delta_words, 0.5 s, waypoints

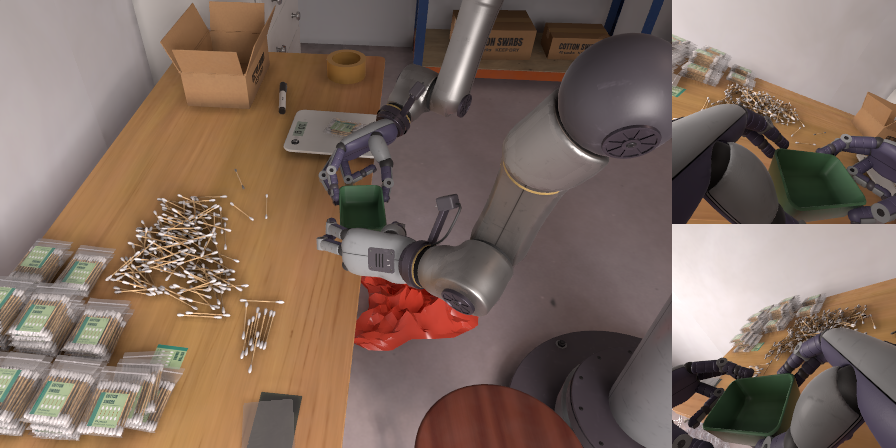R 35 596 719, 1 50 -87, -100 0 -2, 67, tips 16 10 137, 26 94 138, 5 92 138, -11 28 71. L 38 597 633, -3 49 87, 100 -1 4, 87, tips 16 0 137, 27 -104 138, 5 -104 138, -11 -30 88. Camera 695, -1 68 73, 100 1 0

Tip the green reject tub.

R right 0 close 15t501523497i499488499m500488497r500500500 L down 2 away 3 tipaway 0 close 19t500490500i499512501m500512500r500500500
